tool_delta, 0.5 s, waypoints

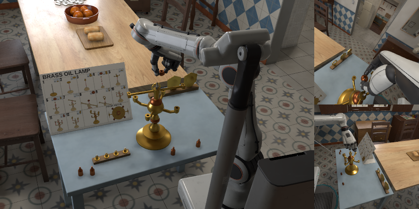R 67 859 1345, -8 99 15, 86 0 52, 12, tips 21 42 176, 22 88 178, 10 64 89, -14 60 80, -31 59 72. Camera 1975, 3 62 79, 100 -5 0

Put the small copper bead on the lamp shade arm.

R486482498501501499488t501513497i502487496m500500500r499500500l501499500
